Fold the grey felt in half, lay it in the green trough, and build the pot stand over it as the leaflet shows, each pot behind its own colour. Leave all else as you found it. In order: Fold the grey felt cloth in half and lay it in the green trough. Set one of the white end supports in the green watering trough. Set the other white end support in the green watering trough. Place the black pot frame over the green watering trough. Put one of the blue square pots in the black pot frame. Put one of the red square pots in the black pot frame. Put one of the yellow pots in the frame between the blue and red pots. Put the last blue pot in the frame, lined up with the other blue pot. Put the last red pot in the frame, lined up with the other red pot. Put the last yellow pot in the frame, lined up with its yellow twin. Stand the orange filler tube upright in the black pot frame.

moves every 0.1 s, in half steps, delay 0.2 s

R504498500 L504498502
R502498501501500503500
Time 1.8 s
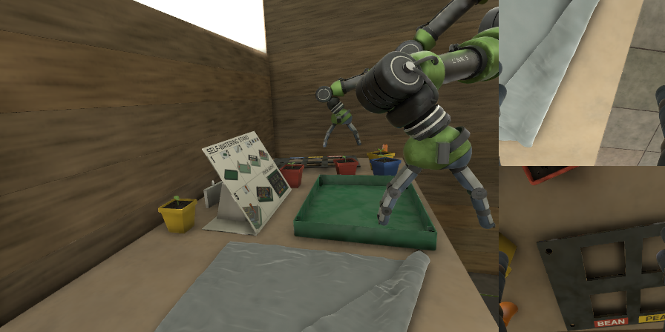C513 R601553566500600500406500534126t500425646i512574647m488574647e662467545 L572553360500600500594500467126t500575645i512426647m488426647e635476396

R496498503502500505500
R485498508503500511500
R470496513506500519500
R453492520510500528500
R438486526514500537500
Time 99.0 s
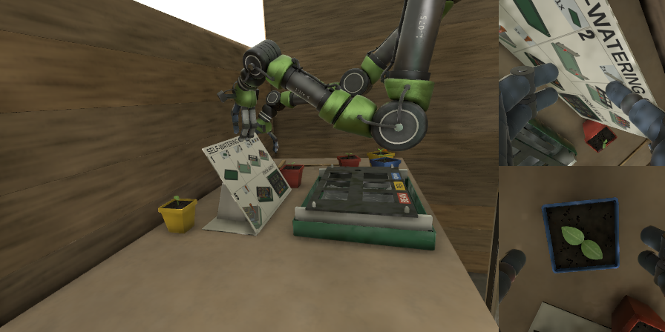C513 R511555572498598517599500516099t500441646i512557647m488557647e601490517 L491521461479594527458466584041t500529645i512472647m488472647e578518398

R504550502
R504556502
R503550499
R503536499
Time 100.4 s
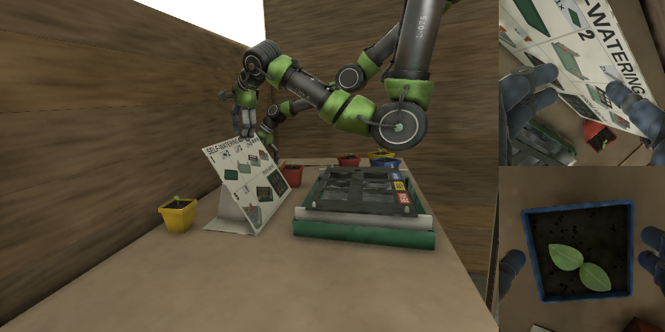C513 R511569573498598517599500516099t500441646i512557647m488557647e598486520 L491521461479594527458466584041t500529645i512472647m488472647e578518398

hold
R501496498t500508500i500492500m500493500
R501494498t500512500i500488500m500489500
Rt500511500m500489500
R504492497t500503500i500497500m500498500
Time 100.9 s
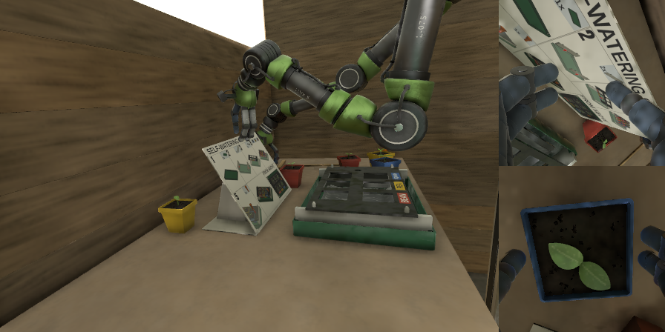C513 R511569573498599517599500516092t500445646i512554647m488554647e598486520 L491521461479594527458466584041t500529645i512472647m488472647e578518398

Rt500506500i500496500m500496500
Rt500511500i500492500m500493500
hold
R503494499t500512500i500489500m500490500
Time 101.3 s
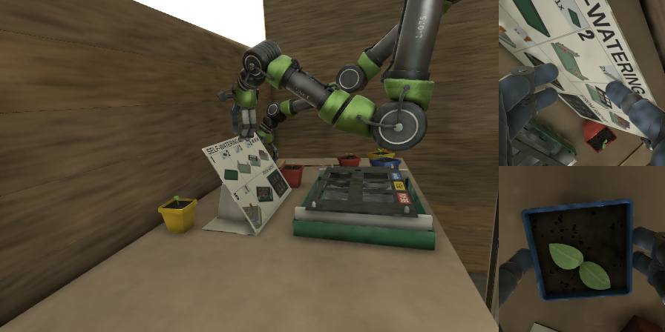C513 R511568573498598517599500516082t500450646i512549647m488549647e598486520 L491521461479594527458466584041t500529645i512472647m488472647e578518398

R503492499
R501486498502498501500
R505474496
R508460489500494500500
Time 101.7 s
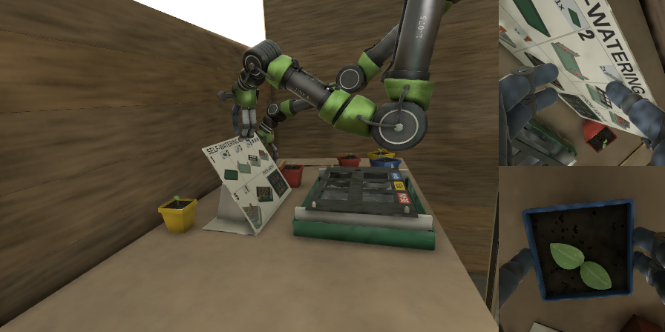C513 R511568573498598517599500516080t500452646i512548647m488549647e599487520 L491521461479594527458466584041t500529645i512472647m488472647e578518398

R517444477499490502500
R525434461499484502500
R537420445499478502500
R548410428498472499500
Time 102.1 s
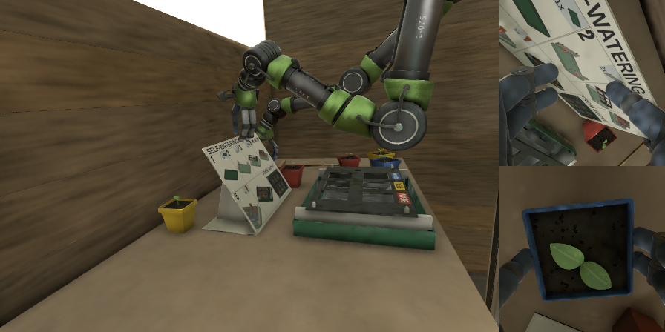C513 R512561571496598517598500520080t500452646i512548647m488549647e604493516 L491521461479594527458466584041t500529645i512472647m488472647e578518398

R558402413498468499500
R568402400498464499500
R576412389498462499500
R583428381498460499500
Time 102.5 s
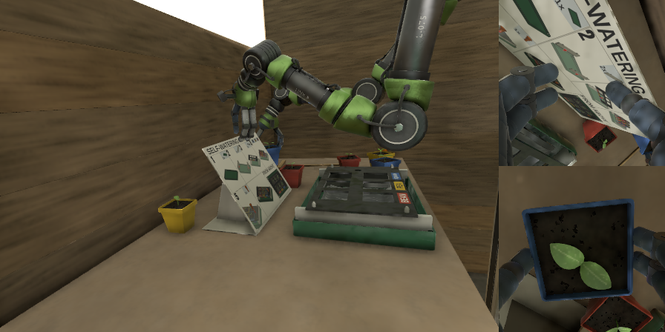C513 R520546559493598516593501536080t500452646i512548647m488549647e614503508 L491521461479594527458466584041t500529645i512472647m488472647e578518398

R590452376499460497500
R597474373499460497500
R600494370499460497500
R603508369498460499500
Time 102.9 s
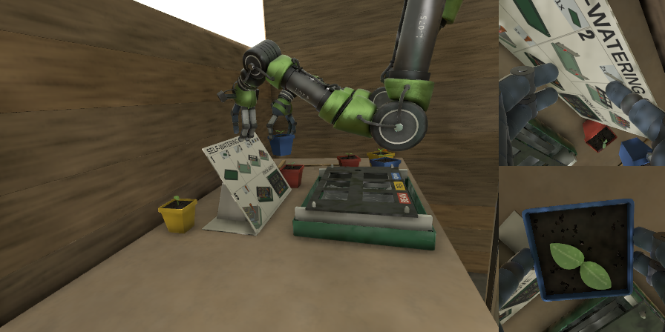C513 R532535541490598515584501554080t500452646i512548647m488549647e623510501 L491521461479594527458466584041t500529645i512472647m488472647e578518398

R605516370498460499500
R604522372498460499500
R600526375501462498500
R594528381501464498500
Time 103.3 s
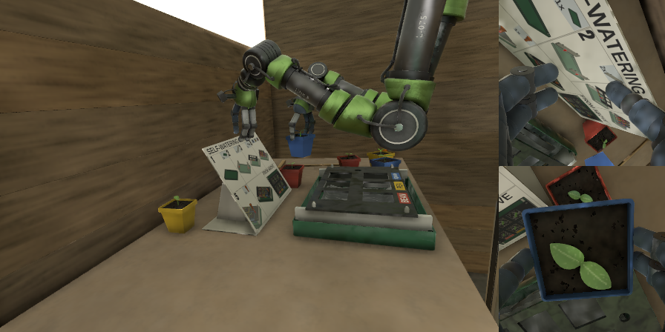C513 R549535519487598512570500572080t500452646i512548647m488549647e639516489 L491521461479594527458466584041t500529645i512472647m488472647e578518398

R585528394498466499500
R572526409498470499500
R557524429498474499500
R543522446500480500500
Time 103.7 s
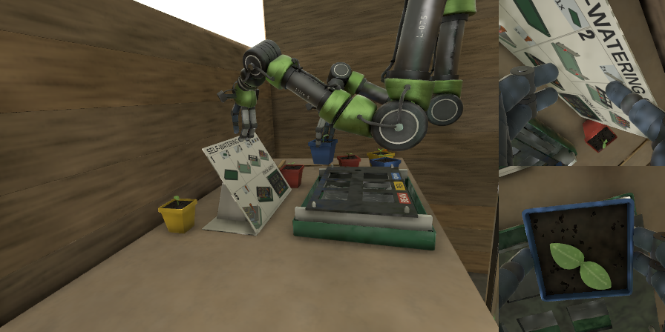C513 R566539499485598510553499585080t500452646i512548647m488549647e657519480 L491521461479594527458466584041t500529645i512472647m488472647e578518398

R530516466500486500500
R519510478500490500500
hold
R506500494498498499500
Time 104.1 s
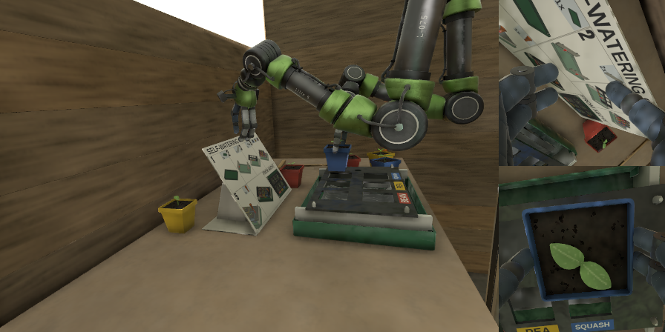C513 R574543489484598508541499591080t500452646i512548647m488549647e668518477 L491521461479594527458466584041t500529645i512472647m488472647e578518398

hold
hold
hold
hold
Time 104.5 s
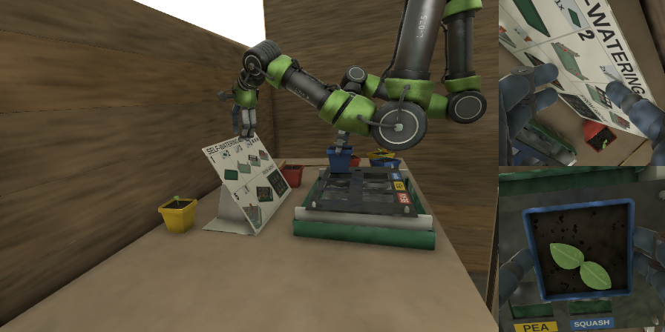C513 R575544487484598507539500592080t500452646i512548647m488549647e669518477 L491521461479594527458466584041t500529645i512472647m488472647e578518398

R502500501
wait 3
R500510500
R500522500
R500544500
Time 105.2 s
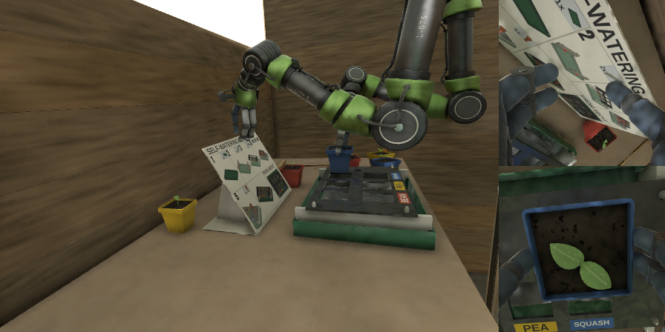C513 R575544488484599507539500592080t500452646i512548647m488549647e668518477 L491521461479594527458466584041t500529645i512472647m488472647e578518398

R500558500498500499500
R500572500
R500574500
R503566499
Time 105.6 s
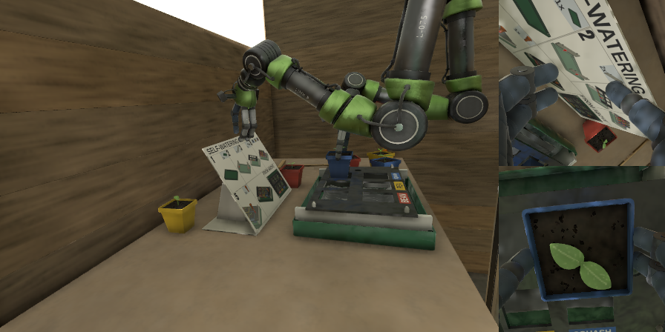C513 R575550488485599507539500592080t500452646i512548647m488549647e670518476 L491521461479594527458466584041t500529645i512472647m488472647e578518398

R503552499
R503534499
R503520499
hold
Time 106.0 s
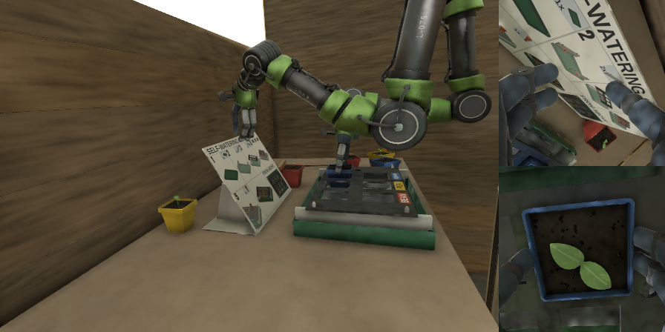C513 R574562488485599506539500592080t500452646i512548647m488549647e672518476 L491521461479594527458466584041t500529645i512472647m488472647e578518398

R501504498
R501504498500500500500
hold
hold
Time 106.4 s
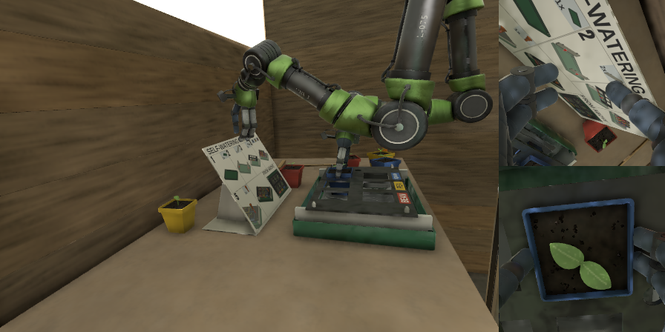C513 R574564488485599507539500592080t500452646i512548647m488549647e672517475 L491521461479594527458466584041t500529645i512472647m488472647e578518398

Rt500509500i500492500m500493500 L502498501t500504500i500496500m500496500
R503500499t500503500i500497500m500498500 L504500502t500513500i500487500m500487500
Rt500499500i500501500m500501500 L504500505500502500500t500520500i500479500m500479500
R503496499t500498500i500502500m500502500 L507502508t500525500i500475500m500475500
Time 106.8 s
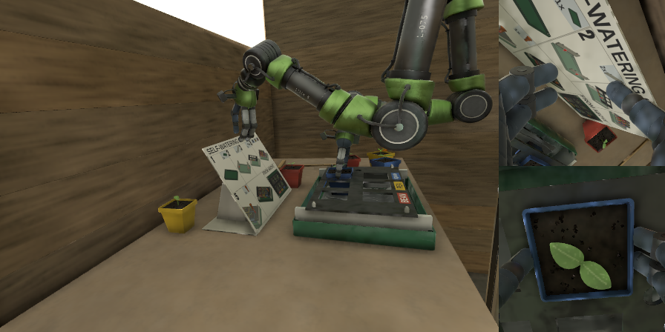C513 R574565488485599507539499592080t500451646i512548647m488549646e672518476 L491521461479594527458466584048t500533645i512468647m488468647e578518398

R503484499t500497500i500504500m500504500 L515506519498508499500t500518500
R504470502t500496500i500505500m500505500 L524512531496512498500
R507456513499506502500t500493500i500507500m500507500 L537522550493518496500
R512448527500512500500i500505500m500505500 L547528564491522495500
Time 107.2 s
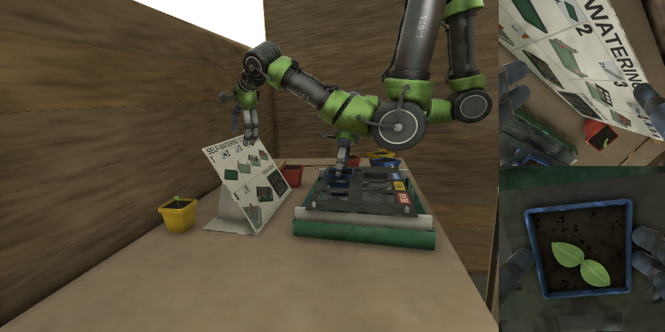C513 R574563488485599507539500592087t500448646i512552647m488552646e672518476 L493522464481594527461467586095t500557646i512445647m488445647e577518399

R521446553500522500500 L557536583489528494500
R529444573500528500500 L566542597489532494500
R538444593500534500500 L573548608488538493500
R545444606500540500500 L579550614488540493500
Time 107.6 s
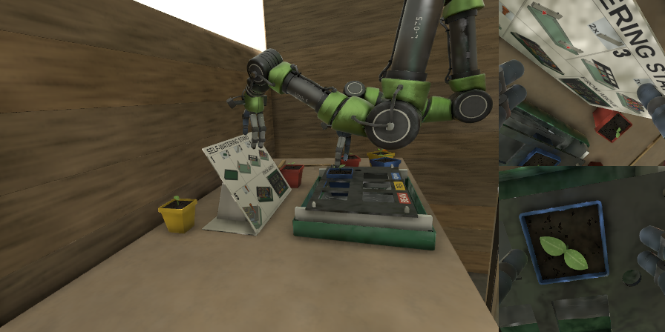C513 R577554495486599508548500588097t500442646i512557647m488557646e672517474 L502528477488596524473474593097t500558646i512444647m488444647e576517402

R547448614500542500500 L582550617485540494500
R547454614501542498500 L581552619486540497500
R543460605503538499500 L581552619486542497500
R537466591503534499500 L582552617486542497500
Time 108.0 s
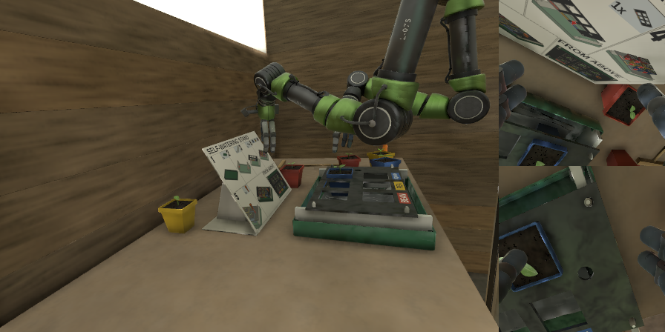C513 R584545514487599510567501574097t500442646i512557647m488557646e668518472 L515537497496598517495483598097t500558646i512444647m488444647e573515411

R529472573503528499500 L579552614485540499500
R524478556501522498500 L576550607487538500500
R516484538501514498500 L567548595488536500500
R511490522500508500500 L558542582488532500500
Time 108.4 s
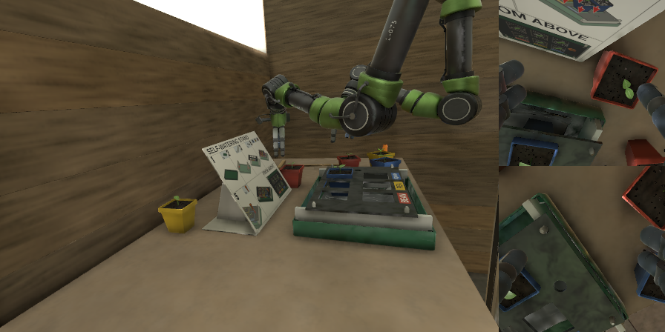C513 R589540527489599513579501562097t500442646i512557647m488557646e664518473 L527546515499600509516491598097t500558646i512444647m488444647e571512420

L545536563491526500500
R502498501 L534528546493522501500
R501498498 L523520529
L512512516497510501500
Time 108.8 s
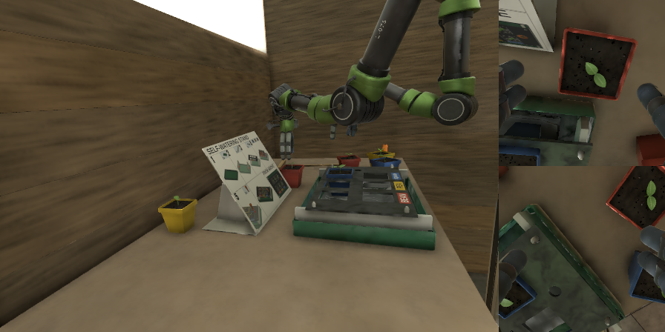C513 R591539532490599513582501558097t500442646i512557647m488557646e662518474 L536553529500600502534498594097t500558646i512444647m488444647e569507433

L506506506
hold
hold
hold
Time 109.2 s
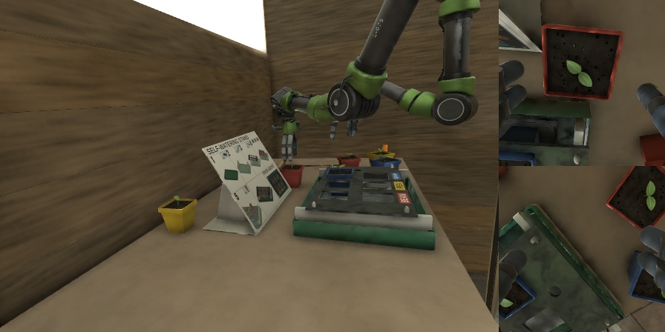C513 R591539532490599513582500558097t500442646i512557647m488557646e662518474 L538556532500600500540500592097t500558646i512444647m488444647e568504438

hold
hold
hold
R500498496 L497500496
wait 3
L502506496
L504518497
L505536496
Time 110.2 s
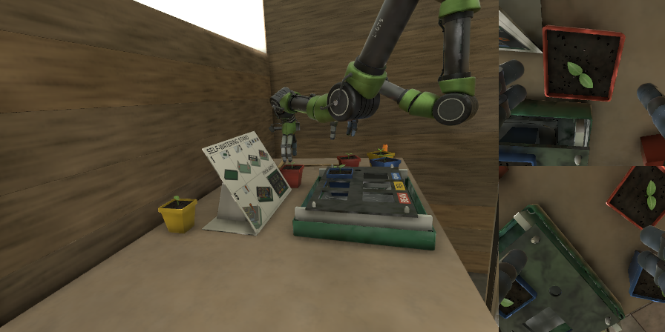C513 R591539531490599513582500558097t500442646i512557647m488557646e662518474 L538556532500600500540500592097t500558646i512444647m488444647e568504438

L504548497
L502552496
L501548498
L499536497502500501500
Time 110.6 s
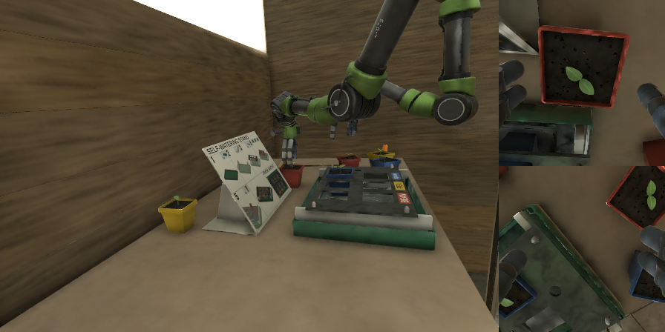C513 R591539531490599513582500558097t500442646i512557647m488557646e662518474 L538561532500600500540500592097t500558646i512444647m488444647e569505437

L499522497
L500510496
hold
hold
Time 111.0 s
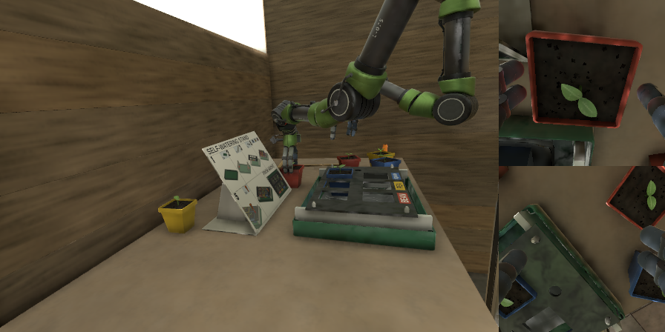C513 R591539531490599513582500558097t500442646i512557647m488557646e662518474 L538568532500600500540500592097t500558646i512444647m488444647e569505437

L501498498
hold
Lt500496500i500503500m500504500
Lt500488500i500511500m500512500
L501496498m500511500
L501494498t500498500i500501500m500502500
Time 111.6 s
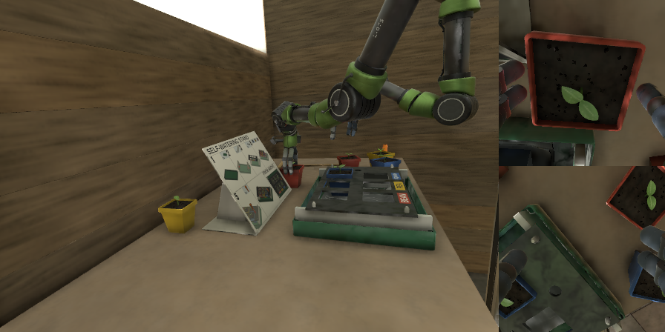C513 R591539531490599513582500558097t500442646i512557647m488557646e662518474 L538569531500600500540500592094t500556646i512445647m488445647e569505437

Lt500496500i500501500m500503500
L501494498t500491500i500505500m500506500
Lt500489500i500507500m500508500
L501496498t500488500i500510500m500511500
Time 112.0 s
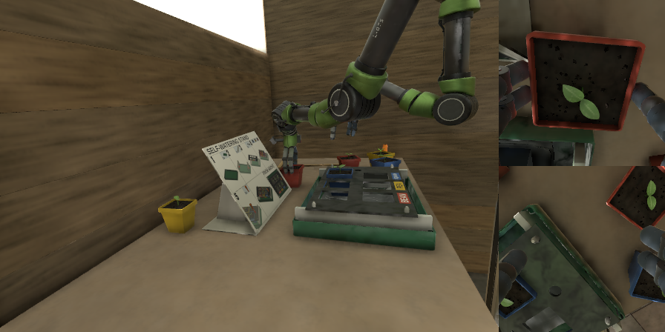C513 R591539531490599513582500558097t500442646i512557647m488557646e662518474 L538568532500600500540500592082t500550646i512450647m488451647e569505437

L501496498m500512500
L501494498i500510500
L501490498
L503478495
L504466489
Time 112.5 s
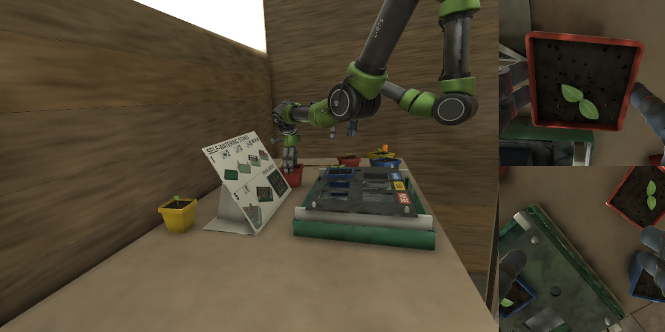C513 R591539531490599513582500558097t500442646i512557647m488557646e662518474 L539568532500600500540500592080t500548646i512451647m488451647e569505437

L509454471
L514448449501500498500
L520444422
L522440401499502497500
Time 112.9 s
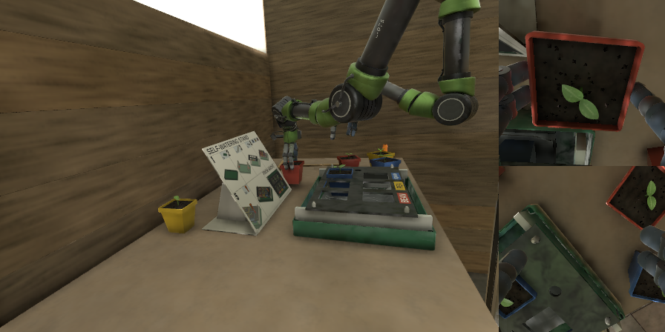C513 R591539531490599513582500558097t500442646i512557647m488557646e662518474 L539563530500600500540500592080t500548646i512451647m488452647e569506435

L522440380
L521440366
L519446356
L517448352
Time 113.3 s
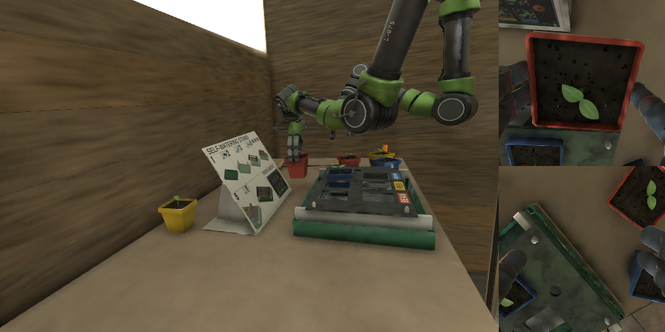C513 R591539531490599513582501558097t500442646i512557647m488557646e662518474 L543552513501600501540499591080t500548646i512451647m488452647e576514419

L516456349
L517462348
L521474345
L523482344497498501500
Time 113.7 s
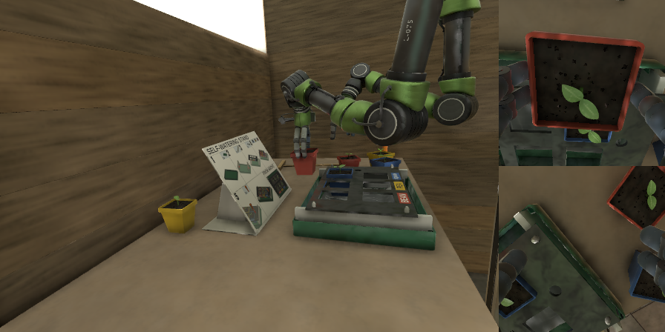C513 R591539531490599513582501558097t500442646i512557647m488557646e662518474 L546544491501600501540499591080t500548646i512451647m488452647e582518405

L526492348
L527498358
L526504373497498501500
L523508390
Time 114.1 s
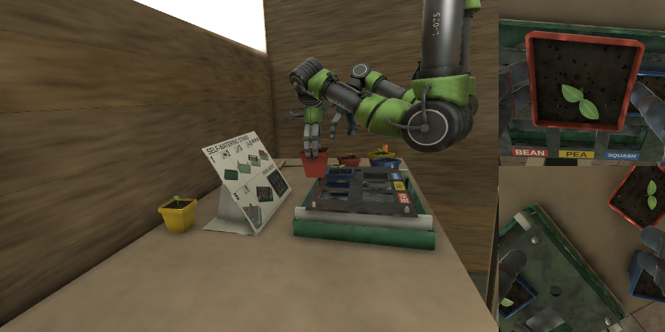C513 R591539531490599513582500558097t500442646i512557647m488557646e662518474 L550541462500600501540499592080t500548646i512451647m488452647e598518384

R500500500 L518512412499498502500
L514514432500498500500
L509512455
L505510473
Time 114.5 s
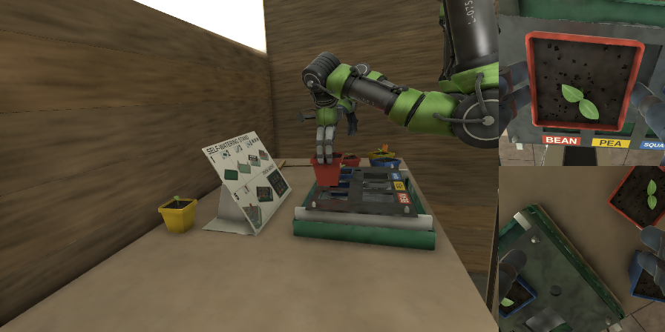C513 R591539531490599513582500558097t500442646i512557647m488557646e662518474 L553542445500600500539500592080t500548646i512451647m488452647e609515377

hold
hold
hold
hold
